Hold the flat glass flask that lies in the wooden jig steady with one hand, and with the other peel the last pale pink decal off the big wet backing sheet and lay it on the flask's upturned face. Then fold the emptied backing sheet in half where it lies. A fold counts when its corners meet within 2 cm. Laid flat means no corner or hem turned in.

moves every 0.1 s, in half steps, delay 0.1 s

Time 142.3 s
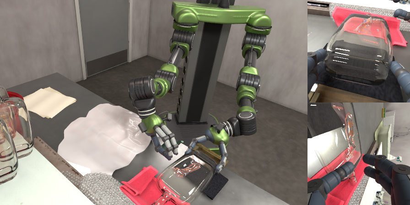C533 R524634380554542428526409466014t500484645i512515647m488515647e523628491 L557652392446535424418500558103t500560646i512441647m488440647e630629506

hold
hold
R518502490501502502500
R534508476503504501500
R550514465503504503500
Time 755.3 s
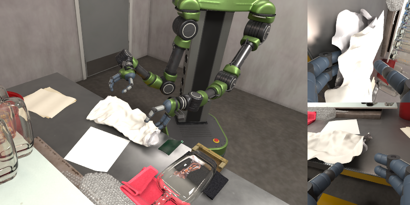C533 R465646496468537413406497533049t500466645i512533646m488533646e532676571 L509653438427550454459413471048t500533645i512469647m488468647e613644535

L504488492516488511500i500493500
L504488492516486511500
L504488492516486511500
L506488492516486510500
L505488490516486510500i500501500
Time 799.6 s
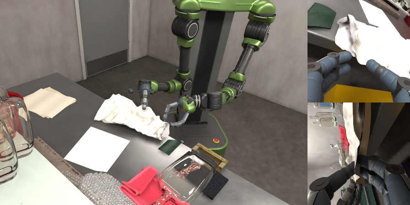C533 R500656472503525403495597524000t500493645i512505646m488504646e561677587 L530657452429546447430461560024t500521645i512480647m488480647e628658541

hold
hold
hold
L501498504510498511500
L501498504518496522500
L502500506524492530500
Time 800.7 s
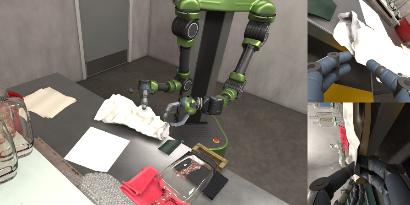C533 R500656472503525403495597525000t500493645i512505646m488504646e561677587 L529657453421540452439437548024t500521645i512480647m488480647e630659543

L500502506528492533500
L500502506528492535500
L500500506528492533500
L502500506528492533500
L500500506528492533500
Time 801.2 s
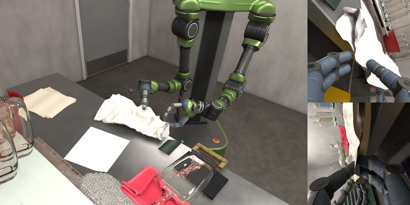C533 R500656472503525403495597525000t500493645i512505646m488504646e561677587 L529657454416530455454417531024t500521645i512480647m488480647e631662546

L499500504528492533500
L499500504
L501500504511496513500
hold
hold
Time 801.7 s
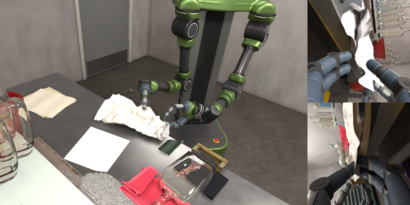C533 R500656472503525403495597525000t500493645i512505646m488504646e561677587 L529657454413521455470406514024t500521645i512480647m488480647e631663548

hold
hold
R497498499498504501500 L499496498
R496500493499506503500 L496496495
R492500490499508503500 L493494492
R492500488501508504500 L491496492
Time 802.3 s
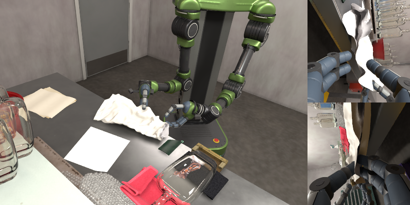C533 R500656472502524403495597524000t500493645i512505646m488504646e561677587 L529657454413521455470405514024t500521645i512480647m488480647e631663548

R492500488501508504500 L491494492
R492500488501508504500 L491494492
R492500488499510503500 L493494492
R492500490499510503500 L493494492
R491500490499508503500 L493494492
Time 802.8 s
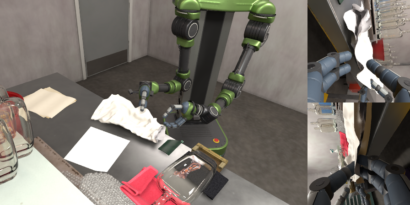C533 R498657469495525403494597525000t500493645i512505646m488504646e560677586 L527657452413521455470405514024t500521645i512480647m488480647e629661546

R491500490501506504500 L491494492499500498500
R490500489501506504500 L491494490
R490498489503506503500 L492494490497500497500
R490498489503506503500 L492496490
R490498489 L492494490497498497500
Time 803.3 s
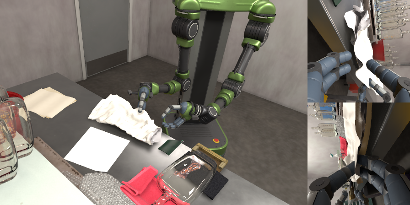C533 R496657467490525404493596526000t500493645i512505646m488504646e559678586 L525656450413521455470406514024t500521645i512480647m488480647e628659544

R491498490501506504500 L492494490
R491498490 L492496490
L496496493499500498500
R497498497
L500496500
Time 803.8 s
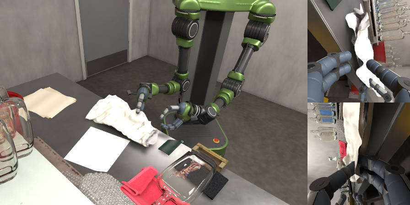C533 R493657464486526404492596527000t500493645i512505646m488504646e557678584 L523655448414522454468406515024t500521645i512480647m488480647e626657542

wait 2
Rt500508496i500496498m500494497
R501496502t500499498i500503499m500503499
Rt500490500i500511500m500512500
R501494502t500487501i500514501m500514501
Rt500488501i500512501m500513500
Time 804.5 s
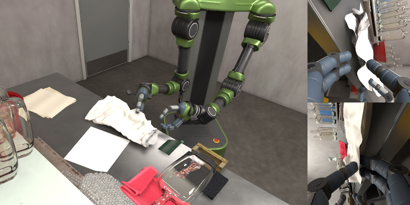C533 R493657464486526404492596527004t500489644i512510646m488510646e557678584 L523655447414522454468407515024t500521645i512480647m488480647e626657541

Ri500508501m500507500
Rt500498500i500507501
R501498502i500507501
Ri500508501
R501498504i500508502
R504498511i500508502
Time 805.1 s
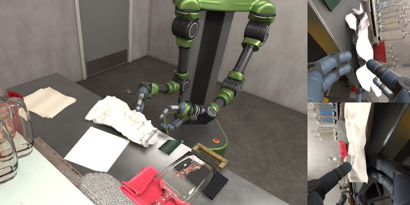C533 R493657464486526404492596527021t500480645i512516645m488519646e557678584 L523655447414522454468407515024t500521645i512480647m488480647e626657541

R506498523
R507498534i500507502
R506498538i500505502
R507498540i500500501
R508498537i500496499
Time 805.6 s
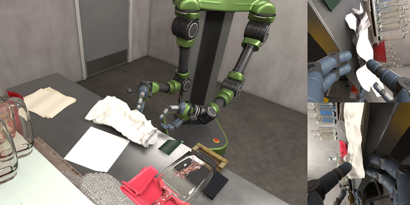C533 R494657468486526404492596527024t500480645i512523647m488519646e560677586 L523655447414522454468407515024t500521645i512480647m488480647e626657541

R507498527i500495499
hold
hold
hold
hold
R490496514503500510500 L500496500491502490500
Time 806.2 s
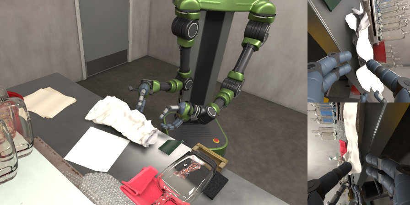C533 R494657473486526404492596527022t500480645i512520647m488519646e563677589 L523655447414522454468407515024t500521645i512480647m488480647e626657541

R478492528504500520500 L499496498482504483500
R468488538505498528500 L499494496475506475500
R465486541506498530500 L497496497474508473500
R465486541506498532500 L497494497474510471500
R465484541506498532500 L497494497474510471500
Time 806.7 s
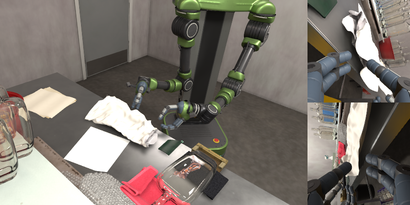C533 R490655479483526405478593530022t500480645i512519647m488519646e563677587 L522655447416528454456415528024t500521645i512480647m488480647e625655540

R465484541506498532500 L497494499474508471500
R463484542506498532500 L497494499474508471500
R460484538506498532500 L497492497476510470500
R454484534508498531500 L494492494476512470500
R449484529508498531500 L493494492476514470500
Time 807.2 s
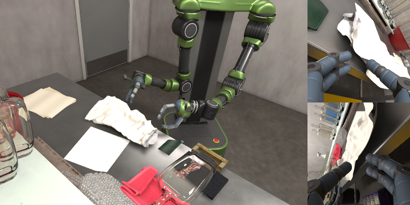C533 R482652486478526406458585533022t500480645i512519647m488519646e561678582 L521654446419536453443432546024t500521645i512480647m488480647e624652536

R446484528508498531500 L493494492475514468500
R446482528509498533500 L493494492477514468500
R447482530509500533500 L494494494477514468500
R447482530509500533500 L492494494477514469500
R450484527509500529500 L492494494478514471500
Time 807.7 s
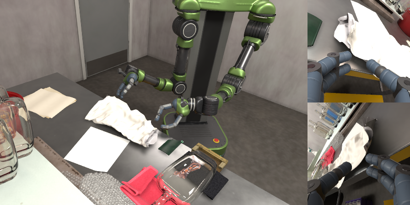C533 R471649492473526407440571537022t500480645i512519647m488519646e552678577 L520654444424545454436454561024t500521645i512480647m488480647e621646531

R464486520507500521500 L494494496482510478500
hold
hold
hold
R501498502
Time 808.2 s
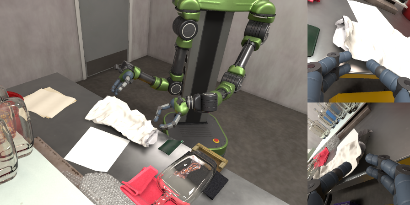C533 R465648495471526408433562539022t500480645i512519647m488519646e545678576 L519653443427550453435468568024t500521645i512480647m488480647e619642528

hold
R498498501502498508500 L503498501
R498496501508494518500 L504498501
R496494499516490529500 L508496499
R495494497517488534500 L510496499
R495494497520488536500 L510496499
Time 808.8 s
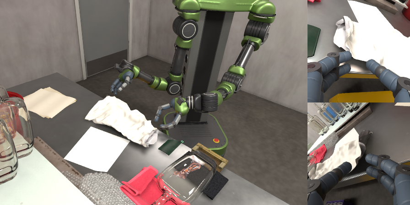C533 R464647495471528409425553540022t500480645i512519647m488519646e543678575 L519653443427550453435468568024t500521645i512480647m488480647e619641528

R495494497520488536500 L510496497
R495492497521488537500 L510496497
R495492497521488537500 L511496496
R493492498521488537500 L512496498
R494494500520488536500 L512496498
